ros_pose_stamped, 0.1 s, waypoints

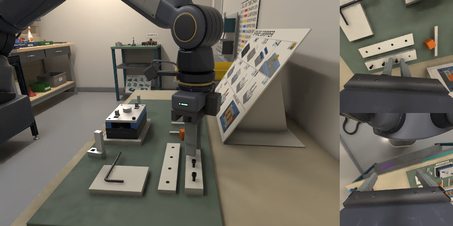R 273 -121 320, 0 0 -100, 0 100 0, 110. L 616 173 46, 0 0 -100, 14 99 0, 20. Base. Camera 693 -208 266, -29 89 -36, 95 31 -1
right_pose: {position: {x: 0.2734, y: -0.1211, z: 0.3201}, orientation: {x: 0.000, y: -1.000, z: 0.000, w: 0.001}}
right_gripper: {position: 0.1100}
left_pose: {position: {x: 0.6162, y: 0.1735, z: 0.0459}, orientation: {x: -0.068, y: -0.998, z: 0.001, w: 0.001}}
left_gripper: {position: 0.0203}
base: {forward: 0.0000, left: 0.0000, turn_left: 0.000}

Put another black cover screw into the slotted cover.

right_pose: {position: {x: 0.2731, y: -0.1210, z: 0.3202}, orientation: {x: 0.000, y: -1.000, z: 0.000, w: 0.001}}
left_pose: {position: {x: 0.6166, y: 0.1738, z: 0.0467}, orientation: {x: -0.068, y: -0.998, z: 0.001, w: 0.000}}
left_gripper: {position: 0.0003}
base: {forward: -0.0002, left: -0.0004, turn_left: 0.000}
